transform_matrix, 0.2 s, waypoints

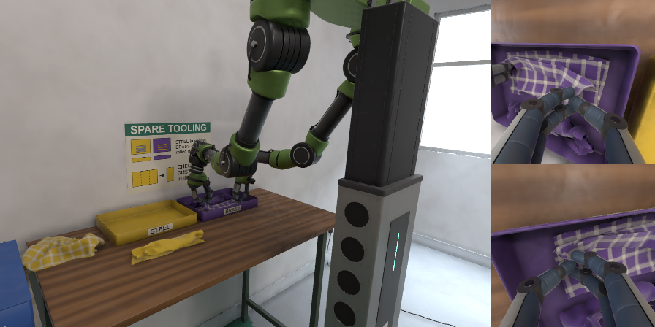R 593 -117 871, 0 21 -98, 3 98 21, 0, tips 0 -5 145, 12 6 146, -12 -2 145. L 609 73 903, 0 -38 -93, 3 93 -38, 0, tips 0 2 144, 12 -6 148, -12 1 146. Base. Camera -430 777 1344, 73 -66 -21, -66 -75 4
right matrix: -0.999 0.034 0.001 0.593 0.033 0.977 0.211 -0.117 0.006 0.210 -0.978 0.871; gripper: 0.000; thumb: 0.000 -0.005 0.145; index: 0.012 0.006 0.146; middle: -0.012 -0.002 0.145
left matrix: -0.999 0.034 -0.001 0.609 0.032 0.925 -0.378 0.073 -0.012 -0.378 -0.926 0.903; gripper: 0.000; thumb: 0.000 0.002 0.144; index: 0.012 -0.006 0.148; middle: -0.012 0.001 0.146
base: 0.000 0.000 0.000

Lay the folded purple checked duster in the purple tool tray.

right matrix: -1.000 0.029 0.002 0.595 0.029 0.976 0.217 -0.118 0.004 0.217 -0.976 0.873; gripper: 0.009; thumb: 0.000 -0.019 0.145; index: 0.012 0.019 0.146; middle: -0.012 0.018 0.146
left matrix: -0.999 0.034 -0.001 0.608 0.032 0.925 -0.378 0.074 -0.012 -0.378 -0.926 0.904; thumb: 0.000 -0.021 0.129; index: 0.012 0.018 0.135; middle: -0.012 0.018 0.135
